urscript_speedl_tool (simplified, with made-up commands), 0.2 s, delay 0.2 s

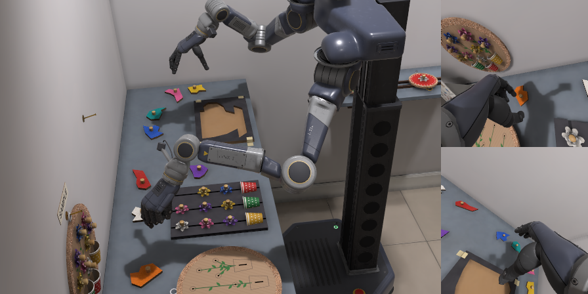R -169 930 1744, 0 100 0, -100 0 -8, 96, tips 15 -12 123, 21 106 124, 4 106 125, -13 107 122, -28 104 102. L -242 1067 1115, 1 100 0, 81 -1 59, 24, tips 15 -19 124, 15 -72 125, 7 -44 75, -10 -40 66, -22 -39 60. Base. Camera 1992, -4 59 80, 100 6 0

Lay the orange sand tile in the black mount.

right: speedl(in_tool([0.000, 0.000, 0.000, 0.00, 0.00, 0.00]), a=5)
right: rq_move(0)
right: set_thumb([0.000, 0.000, 0.000])
right: set_index([0.000, 0.000, 0.000])
right: set_middle([0.000, 0.000, 0.000])
right: set_ring([0.000, 0.000, 0.000])
right: set_little([0.000, 0.000, 0.000])
left: speedl(in_tool([-0.059, -0.127, 0.132, -0.01, -0.01, -0.40]), a=5)
left: rq_move(196)
left: set_thumb([-0.004, 0.007, 0.002])
left: set_index([-0.004, -0.015, 0.002])
left: set_middle([0.000, 0.000, 0.005])
left: set_ring([0.005, 0.000, 0.002])
left: set_little([0.000, 0.000, 0.000])
set_base([0.000, 0.000, 0.00])
